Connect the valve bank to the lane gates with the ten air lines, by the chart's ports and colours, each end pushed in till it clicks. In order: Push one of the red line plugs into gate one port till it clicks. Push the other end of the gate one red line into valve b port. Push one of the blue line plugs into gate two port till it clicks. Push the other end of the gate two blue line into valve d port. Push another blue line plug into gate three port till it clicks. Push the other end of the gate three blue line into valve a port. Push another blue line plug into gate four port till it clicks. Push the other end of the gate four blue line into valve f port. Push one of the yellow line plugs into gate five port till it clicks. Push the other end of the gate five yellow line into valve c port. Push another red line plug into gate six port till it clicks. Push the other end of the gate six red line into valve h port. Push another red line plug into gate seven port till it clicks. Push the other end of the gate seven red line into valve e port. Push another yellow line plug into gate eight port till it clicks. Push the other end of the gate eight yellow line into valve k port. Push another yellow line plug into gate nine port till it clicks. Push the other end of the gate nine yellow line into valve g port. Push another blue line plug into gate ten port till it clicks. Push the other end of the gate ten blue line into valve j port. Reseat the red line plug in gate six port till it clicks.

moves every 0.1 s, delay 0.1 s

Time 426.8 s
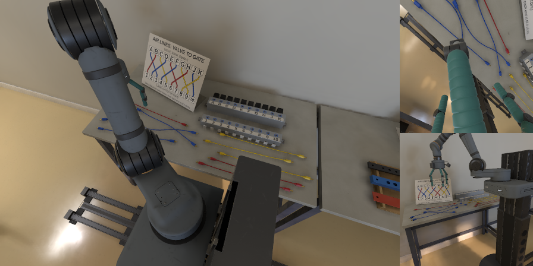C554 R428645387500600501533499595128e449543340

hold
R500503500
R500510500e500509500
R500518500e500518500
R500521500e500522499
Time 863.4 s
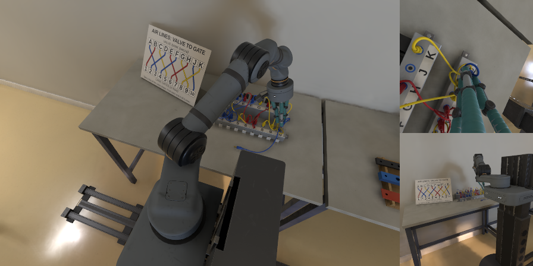C555 R594674392529593476574462444018e535582371

R519508492
R515511494499500500500
R504510498
R490505504
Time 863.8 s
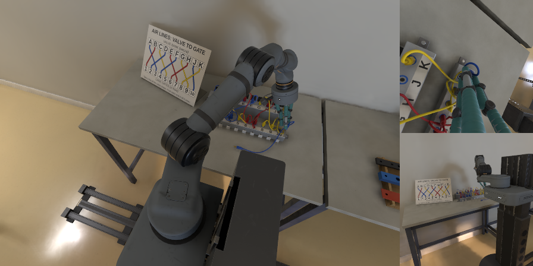C554 R599678389529592475574462444018e539586371

R481502508
R486501506
hold
R501503499
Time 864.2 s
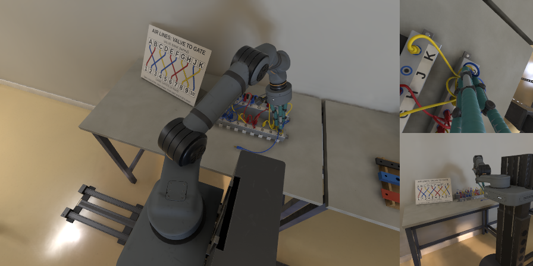C555 R595679391530592475573461444018e536586372

R500505500
R499506500
R499507501
hold
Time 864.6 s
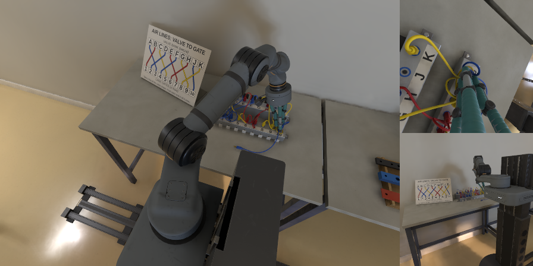C554 R595680391530592475573461444018e536587373

hold
R500503500
hold
hold
R500501500505500506510
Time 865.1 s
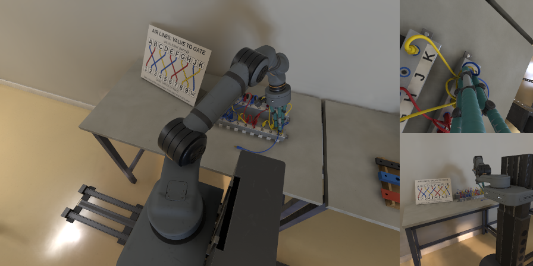C554 R595681392530592475573461444018e536587373

R501499499509500511504
R504499497511500514500
R505500496512499514500
R506500496512499514500
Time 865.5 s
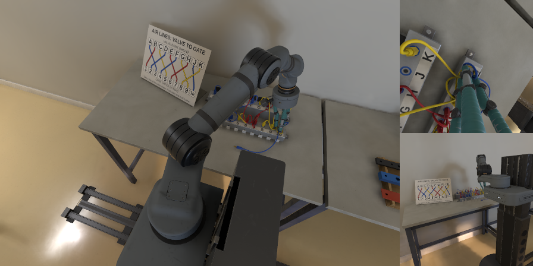C554 R596681390513599489579483441022e545584365

R505500497511500513500
R504500498508500508500
hold
R500500501501500501500
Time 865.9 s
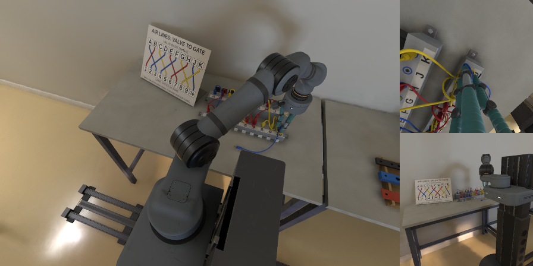C554 R597681389501600500580499440022e552584360

R500500501500500500479
hold
hold
hold
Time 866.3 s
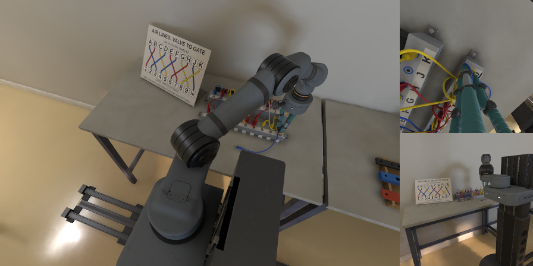C554 R597681389501600500580499440022e552584359

hold
hold
R500500500
hold
